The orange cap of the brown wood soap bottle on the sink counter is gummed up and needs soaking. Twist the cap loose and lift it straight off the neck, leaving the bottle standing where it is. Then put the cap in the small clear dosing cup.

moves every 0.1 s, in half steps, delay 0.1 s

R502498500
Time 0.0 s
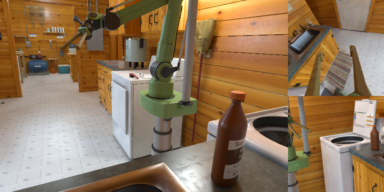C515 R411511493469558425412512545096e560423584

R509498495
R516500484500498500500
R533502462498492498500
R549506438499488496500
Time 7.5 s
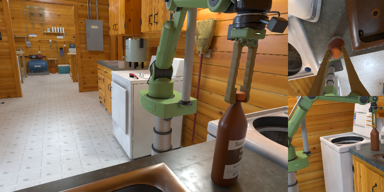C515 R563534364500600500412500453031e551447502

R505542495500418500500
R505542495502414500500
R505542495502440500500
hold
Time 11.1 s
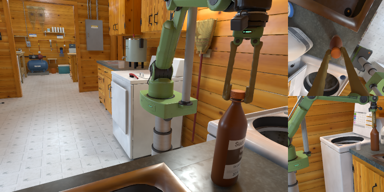C515 R563533364500600500411500546031e551446504

R504464503
R504462501
R502462500
R502474502
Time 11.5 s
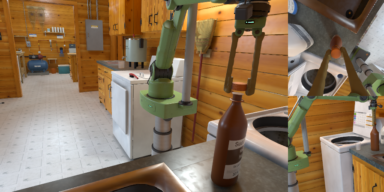C515 R563526364500600500410500544031e551446504

R502488502
hold
hold
R510498517
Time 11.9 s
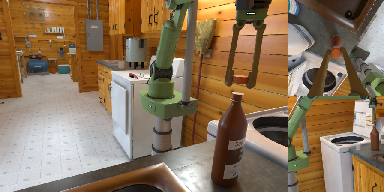C515 R563524364500600500410500544031e551445505

R517496539
R529494568
R537498588
R542508596
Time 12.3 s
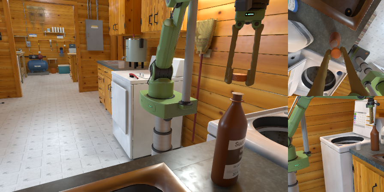C515 R567524374500600499410501544031e551438516

R542520596
R538540590
R534558579
R526580562
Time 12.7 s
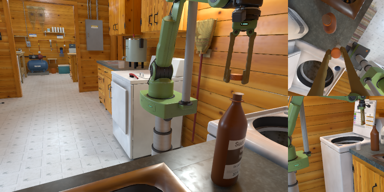C515 R575530393500600499410501544031e552431530

R520590547
R514598530
R509602521
R506598513
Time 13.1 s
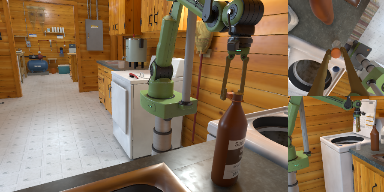C515 R578550402500600499410501544031e553432528

R505588509
R503572504
R502556502
R502538502
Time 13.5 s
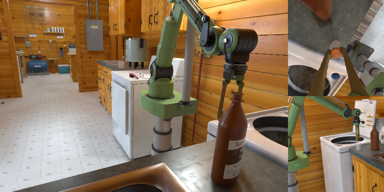C515 R579566403500600499410501544031e555435523

R502524500
hold
R502502500
hold
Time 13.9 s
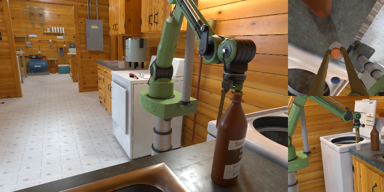C515 R579572403500600500410500544031e555437520

hold
R502498502500500500529
R502498502
hold
hold
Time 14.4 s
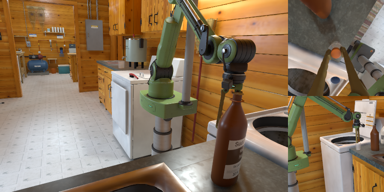C515 R579572403500600500410501544037e555436520

hold
hold
hold
hold
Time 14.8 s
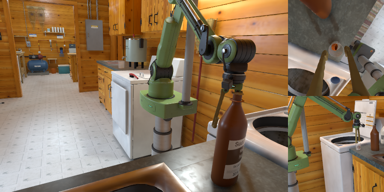C515 R579572403500600500410500544060e555436520

R502496500
R502480500
R502458500
R504426501
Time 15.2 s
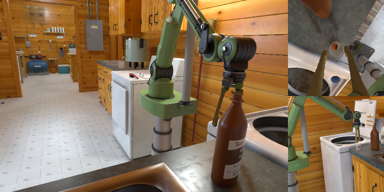C515 R579569403500600500410500544060e555436521

R504402497
R505390495
R505388493
R506388489
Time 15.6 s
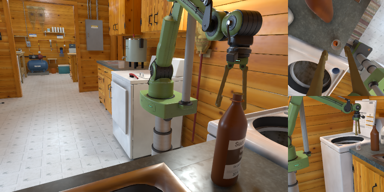C515 R579546402500600500410500544060e553431530

R506386485
R507390479
R509402477
R509426481
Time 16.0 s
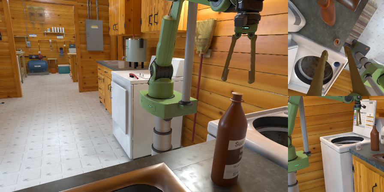C515 R580526399500600500410500544060e552430533

R506452485
R505476493
hold
hold
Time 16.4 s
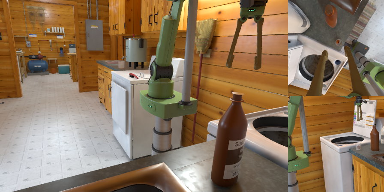C515 R581517396500600500410500544060e552430533

R502500500
hold
hold
hold
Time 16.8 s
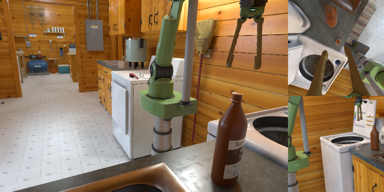C515 R581517396500600500410500544060e552430533

hold
hold
hold
hold
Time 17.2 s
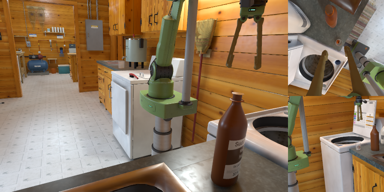C515 R581517396500600500410500544060e552430533

done
